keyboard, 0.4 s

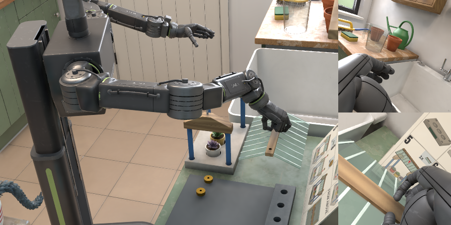R 259 945 1334, 0 100 0, 94 0 -33, 11, tips 14 22 91, 15 54 92, 5 38 53, -8 34 48, -18 34 43. L 67 837 1845, 70 43 -58, -68 12 -73, 81, tips 13 10 103, 18 -89 104, 3 -90 105, -11 -90 102, -24 -88 86. Base. Camera 1043, -5 53 84, 100 8 0

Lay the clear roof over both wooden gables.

R> a4 r70 w1 x11 ring -1 1 -1 little 0 1 -1
